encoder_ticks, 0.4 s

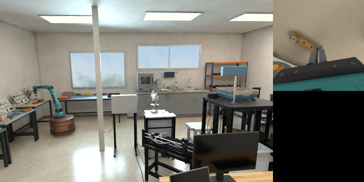R joints 39 15 80 0 84 -72, 645 -480 117, 0 -1 -100, -54 84 -1, 7. Base. Camera -508 4426 897, -33 -93 -16, -94 33 -1
2496,2223,2959,2047,3004,1229,7,0,0,2048

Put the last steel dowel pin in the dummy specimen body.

2455,2089,3120,2052,2978,1180,0,0,0,2048
